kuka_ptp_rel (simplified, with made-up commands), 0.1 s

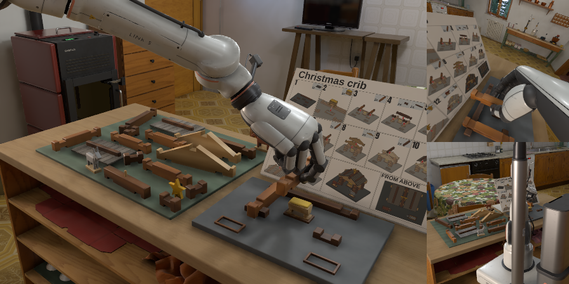R joints 52 40 76 -51 36 77, 518 -677 112, 29 -13 -95, -22 -97 6, 15, tips 21 47 177, 34 84 178, 9 83 178, -14 61 80, -31 59 72. Torso joints 474. Base. Camera -260 -804 502, 85 35 -39, 39 -92 1

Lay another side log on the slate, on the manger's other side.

PTP_REL {A1 1.57, A2 2.59, A3 -3.39, A4 2.27, A5 -0.36, A6 -3.16}
GRIP(0.9)
